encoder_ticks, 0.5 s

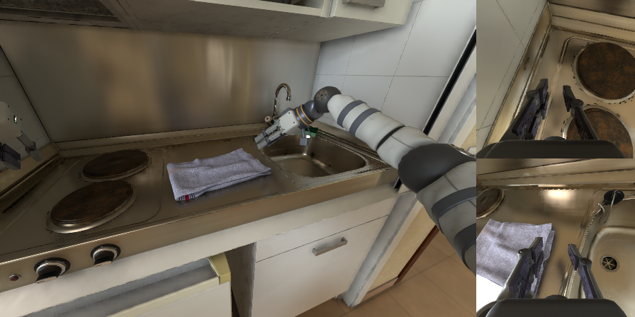R joints 110 46 109 52 -76 -68 -13, 642 -312 972, 57 46 -68, 38 -88 -28, 45. L joints 134 33 74 53 -92 -73 35, 650 337 1015, 55 16 -82, 27 -96 -1, 26. Torso joints 403. Camera 134 -30 1196, 84 -29 -45, -33 -94 0
3304,2573,3291,2644,1189,1270,1905,45,3571,2429,2891,2657,998,1215,2450,26,403

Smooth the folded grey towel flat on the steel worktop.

3338,2509,3234,2638,1216,1187,2188,45,3572,2429,2891,2657,998,1215,2450,26,402
